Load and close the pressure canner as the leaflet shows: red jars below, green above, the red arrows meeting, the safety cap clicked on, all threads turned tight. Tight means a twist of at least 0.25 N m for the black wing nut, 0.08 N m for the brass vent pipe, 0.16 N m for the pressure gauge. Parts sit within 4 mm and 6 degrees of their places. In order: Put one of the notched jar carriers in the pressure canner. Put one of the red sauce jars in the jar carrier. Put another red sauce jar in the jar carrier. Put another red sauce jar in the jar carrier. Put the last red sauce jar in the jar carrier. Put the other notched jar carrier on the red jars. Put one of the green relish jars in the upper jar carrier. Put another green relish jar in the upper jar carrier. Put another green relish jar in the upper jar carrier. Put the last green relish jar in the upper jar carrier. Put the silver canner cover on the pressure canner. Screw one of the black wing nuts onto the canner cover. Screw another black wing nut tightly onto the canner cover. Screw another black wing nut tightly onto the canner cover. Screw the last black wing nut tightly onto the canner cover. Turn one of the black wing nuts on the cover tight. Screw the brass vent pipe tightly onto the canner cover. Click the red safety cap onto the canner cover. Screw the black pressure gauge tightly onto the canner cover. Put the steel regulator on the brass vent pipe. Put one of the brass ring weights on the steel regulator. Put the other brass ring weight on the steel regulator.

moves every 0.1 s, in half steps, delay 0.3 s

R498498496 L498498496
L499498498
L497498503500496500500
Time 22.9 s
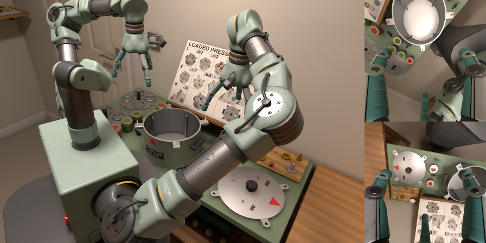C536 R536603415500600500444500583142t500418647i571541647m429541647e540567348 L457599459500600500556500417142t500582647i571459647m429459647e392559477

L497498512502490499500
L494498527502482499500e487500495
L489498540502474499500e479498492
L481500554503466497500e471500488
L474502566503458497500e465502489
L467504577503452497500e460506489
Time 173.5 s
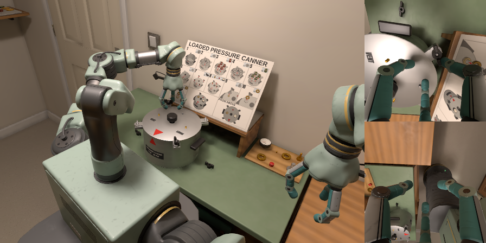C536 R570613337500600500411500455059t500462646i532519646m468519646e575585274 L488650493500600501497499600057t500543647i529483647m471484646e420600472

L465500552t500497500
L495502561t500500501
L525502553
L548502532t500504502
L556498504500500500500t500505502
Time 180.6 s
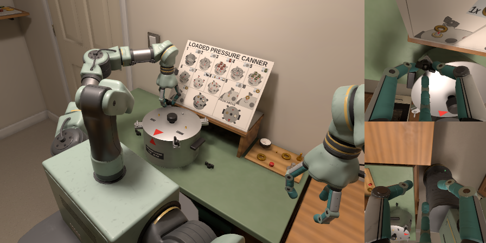C536 R570613336500600500411500455059t500462646i532519646m468519646e575585273 L482652501501600500600499509031t500525647i519486646m480488646e417596471

L497484497500472500500t500503498i521502500m494497500
L488462497499476498500t500503499i516503500
L468450492499478498500t500504501i497497500
L443450487500472496500i490496500
L422462481499464494500t500502501i489496499
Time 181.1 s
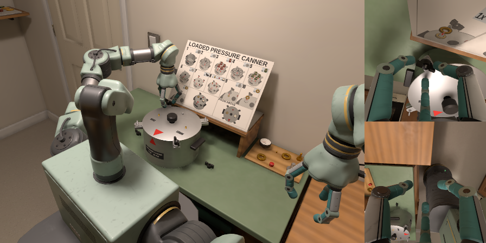C536 R570613336500600500411500455059t500462646i532519646m468519646e575585274 L482651501501600500598499520048t500528645i537489647m474485647e417596471

L409474480499458492500
L404484480497456493500
L404492480497456493500i499500500
L406500479497456493500
L408512478499456492500
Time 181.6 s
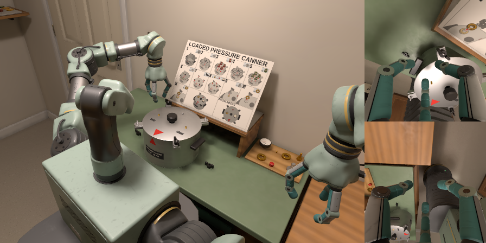C536 R570613336500600500411500455059t500462646i532519646m468519646e575585274 L469642498505600500590495543047t500531646i528484646m473484646e405594469

L418534481499462494500
L435566484
L456596488
L478616494
L492624497
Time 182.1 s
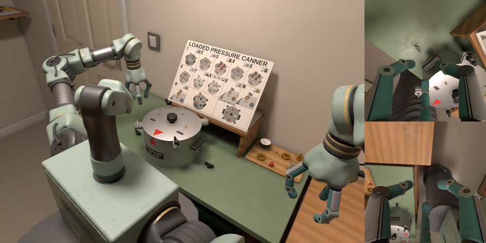C536 R570613336500600500411500455059t500462646i532519646m468519646e575585274 L450645494510599502572491568047t500531646i528484646m473484646e383602464

L498626496
L498618496
L498600496
L498570496
L498538496
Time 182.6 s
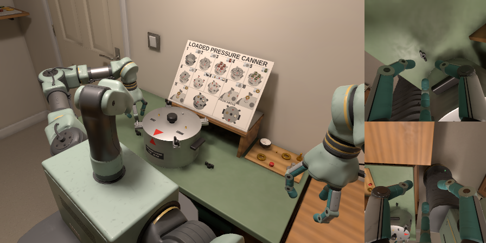C536 R570613337500600500411500455059t500462646i532519646m468519646e575585274 L446671493510600501571492570047t500531646i528484646m473484646e376613463

hold
hold
hold
hold
hold
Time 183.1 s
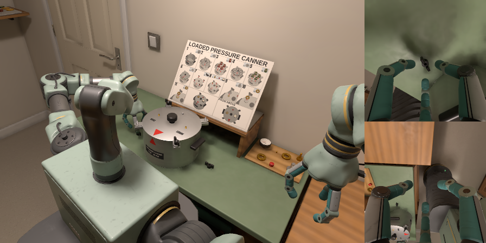C536 R570613337500600500411500455059t500462646i532519646m468519646e575585274 L446683493510599502571492570047t500531646i528484646m473484646e376618463

L500496500
L502496499
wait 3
L498512496500498500500t500497500i498501500m503501500
L499530494t500496500i496502500m504502500e503500501
L499542494t500496500m504502500
L500544496t500496500i496502500m504503500
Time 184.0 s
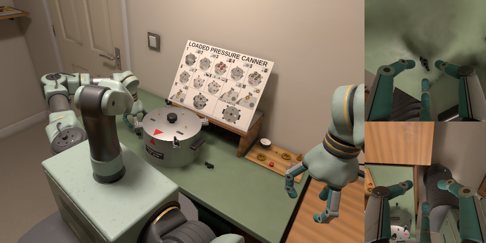C536 R570613337500600500411500455059t500462646i532519646m468519646e575585274 L446683493510599502571492570047t500531646i528484646m473484646e376618463

L498530496t500496500i496502500m504503500
Lt500496500i496502500m504502500
Lt500496500i496502500m504502500
Lt500496500i497502500m504502500
Lt500496500i497502500m504502500
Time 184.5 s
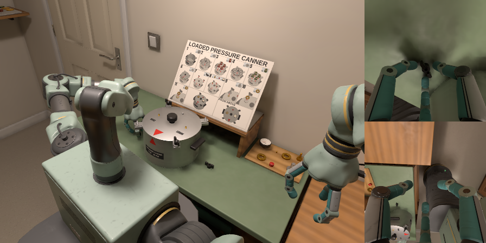C536 R570613337500600500411500455059t500462646i532519646m468519646e575585274 L446690493510599501571492570035t500525646i523487646m478488647e377619464

Lt500496500i497502500m504502500
Lt500496500i497502500m504503500
Lt500496500i497502500m504503500
Lt500501500i496502500m502501500
Li496503500m500500499
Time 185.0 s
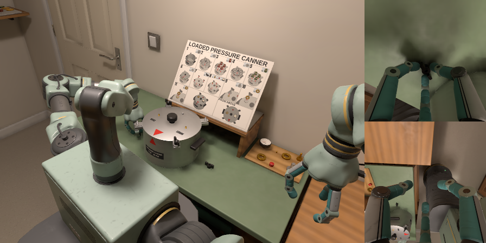C536 R570613337500600500411500455059t500462646i532519646m468519646e575585274 L446691492510599502570492570023t500519646i518489646m484491647e377620464

Li496503500
Li496503500m499500500
L500494500i496503500
L500486500i499501500
L500466500t500494498i494504496m507504497
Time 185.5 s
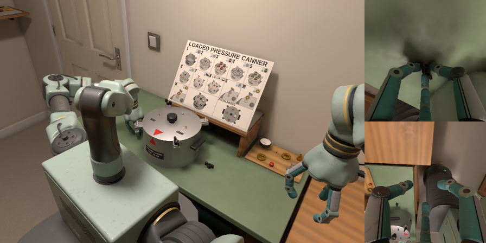C536 R570613337500600500411500455059t500462646i532519646m468519646e575585274 L446691492510599502570492570018t500520647i514492647m486492646e376620464

L499440498t500490496i490506493m512507494
L499406498501494497500t500494497i494504496m507504496
L498378496500488500500t500494497i494504496m507505496
L498362496500480500500t500493497i492505496m509506495
L501356497500478500500t500491496i490505494m510507494
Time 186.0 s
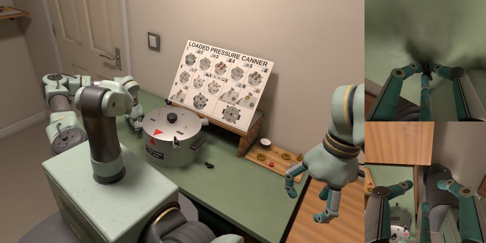C536 R570613337500600500411500455059t500462646i532519646m468519646e575585274 L446687493510599502570492571013t500518646i510494646m487492646e376619463

L501354497500476500500t500490495i489506493m512508493
L501354497500476500500t500489495i488507493m513509492
L498354496500476500500t500488495i487507493m514509492e526432500
L504360494500478500500
L533382480498478501500
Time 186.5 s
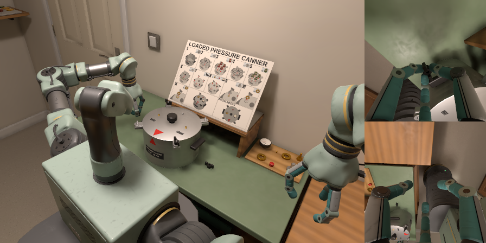C536 R570613337500600500411500455059t500462646i532519646m468519646e575585274 L446659493511599503561491579013t500518646i509494645m488492646e376611462

L568414465498476501500
L601452451499476503500
L619478443501476502500
L628494439500478500500m513510491
L629496436499478498500
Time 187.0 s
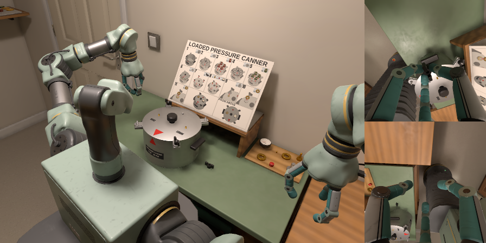C536 R569613336500600500411500455059t500462646i532519646m468519646e575585274 L450633490510599504546491588012t500517646i509494645m488492646e383597463

L627498435499476498500
L627498435499476498500
L628498437501476497500
L629500441502476499500
L628510454500476500500
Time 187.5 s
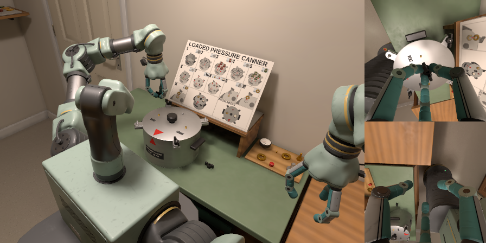C536 R570613337500600500411500455059t500462646i532519646m468519646e575585274 L477630478508599506531492595012t500517646i509494645m488492645e405591467

L630522473500476500500
L629536497499478498500
L623546513499478498500
L604552521499480498500
L580552520501484497500t500488494i489508493m512511492
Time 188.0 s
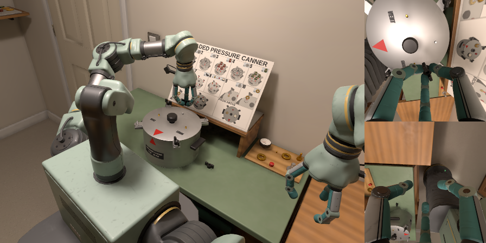C536 R570613336500600500411500455059t500462646i532519646m468519646e575585274 L505632467506599508513491599012t500517646i509494645m488492645e432588467

L547536513
hold
L503502501
hold
hold
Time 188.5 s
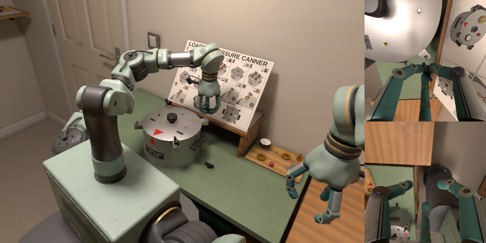C536 R570613336500600500411500455059t500462646i532519646m468519646e575585274 L526642470506600508500492600012t500517646i509495645m488493645e453594464

hold
hold
hold
L494498501
hold
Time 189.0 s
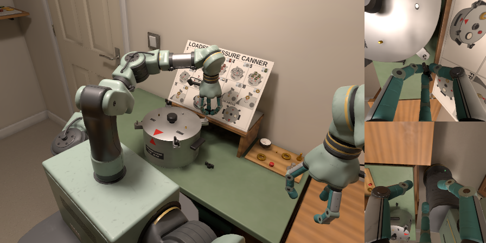C536 R570613336500600500411500455059t500462646i532519646m468519646e575585274 L527643471506599509500491600012t500517646i509495645m488493645e453595464

hold
hold
hold
L494500501t500487493i488506493
L492502501
L488506503499500498500
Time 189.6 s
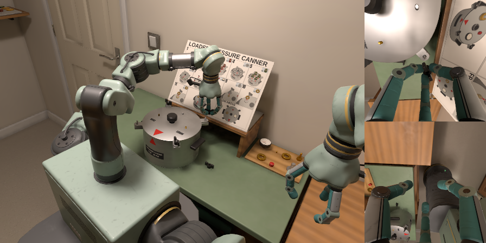C536 R570613336500600500411500455059t500462646i532519646m468519646e575585274 L527643471507599509500491600012t500517646i509495645m488493645e453595465

L488508503
L486508504498500496500
L489508505
L491510504
L492512501499500498500
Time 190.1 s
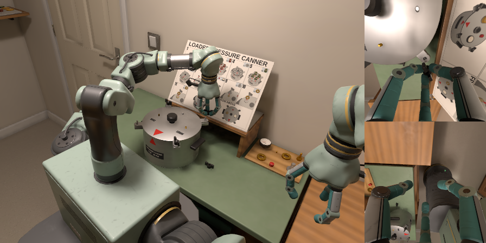C536 R570613336500600500411500455059t500462646i532519646m468519646e575585274 L526644471507599508500492600012t500517645i509494645m487493646e452596465

L492512501
L492512501
L492512501
L494512501
L494512501
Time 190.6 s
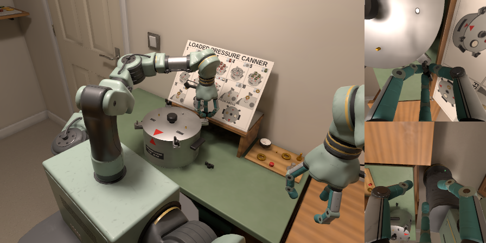C536 R570613336500600500411500455059t500462646i532519646m468519646e575585274 L524647472509599508500492600012t500517645i509494645m487493646e449598467

L496512500
L496512500
L497512499
L497510499i489507493
hold
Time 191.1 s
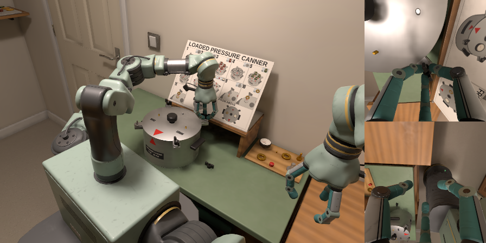C536 R570613336500600500411500455059t500462646i532519646m468519646e575585274 L524650472509599508500492600012t500517645i509494645m487493646e448600468

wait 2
Lt500493497i494504497m507506496
L497498499t500499500i499500500m501501500
L499494498493500505500t500501500i501499500m499499500
L502492499489498511500t500502500i502499500m498499500
L502490495488498514500t500503499i503498499m497498499
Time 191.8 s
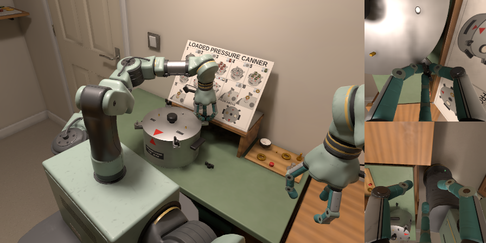C536 R570613336500600500411500455059t500462646i532519646m468519646e575585274 L524652472509599508500492600013t500518646i509495645m487493646e448601468

L507488491489498511500t500507500i509495500m493496500
L518490481492500508500t500516500i516491501m487493501
L532494473t500516500m489493501
L533496460t500508500i510494501
L520498450t500498500m496498500
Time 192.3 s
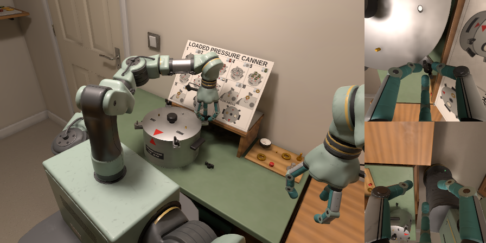C536 R570613336500600500411500455059t500462646i532519646m468519646e575585274 L525650471501600501499499600027t500526646i516491645m481489646e453599466

L494498446m498499500
L470498450
L450498469t500494500
L440498491
L443498520t500495499
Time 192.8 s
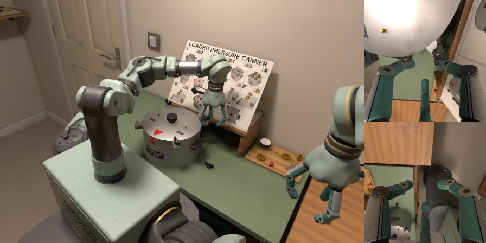C536 R570613336500600500411500455059t500462646i532519646m468519646e575585274 L529650462500600500499500600052t500537647i528484647m472484646e459599463

L456500540
L480500556
L507500558t500503501
L534500544
L549500523t500505502
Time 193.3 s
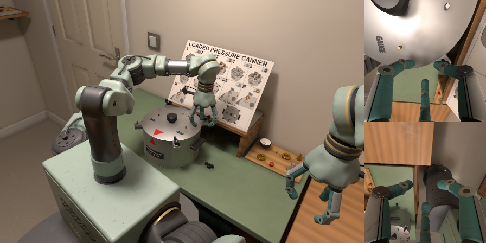C536 R570613336500600500411500455059t500462646i532519646m468519646e575585274 L519650463500600500500500600046t500528645i528484647m471483646e450599467

L552500495t500506501
L547498472t500505501
L527496452t500503500
L504496442
L475496446t500498500
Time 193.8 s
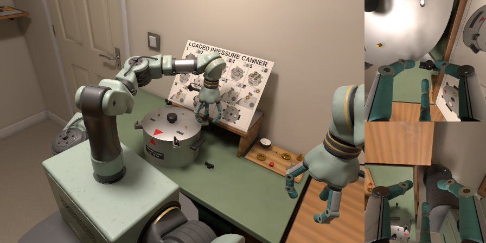C536 R570613337500600500411500455059t500462646i532519646m468519646e575585274 L527651469500600499499501600050t500534647i528484647m471483646e456599465

L455498460t500495499
L444498485t500493499
L437498511t500494499
L450498536t500496499
L471500554t500499500
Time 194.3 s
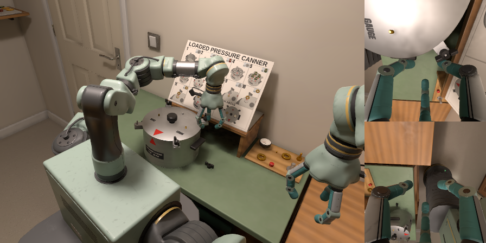C536 R570613336500600500411500455059t500462646i532519646m468519646e575585273 L526651460500600500500500600052t500536647i528484647m471483646e456599465

L501500558t500502501
L527500549
L547500528t500505501
L554500503t500505501
L548498475t500505501
